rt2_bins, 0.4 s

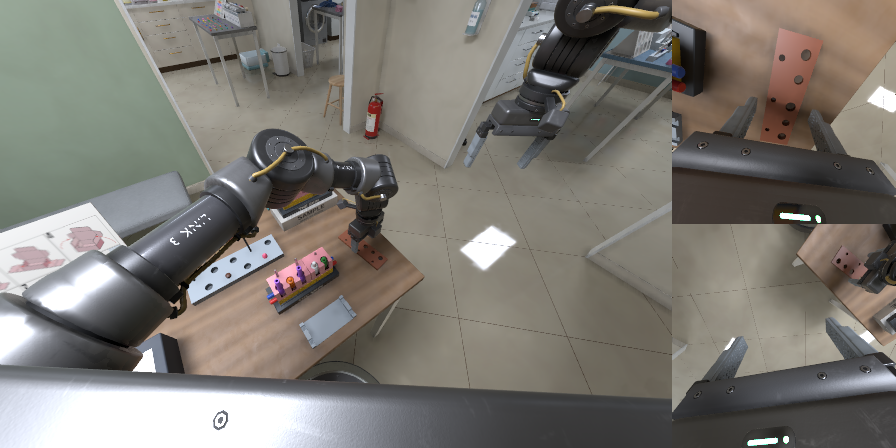R 561 -337 1155, 0 0 -100, 0 100 0, 110. L 543 -69 846, 0 0 -100, 73 -68 0, 72. Base. Camera 126 3 1459, 62 3 -78, 4 -100 0

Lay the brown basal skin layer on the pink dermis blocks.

0 128 128 128 128 128 128 0 128 128 119 128 128 128 88 128 128 128
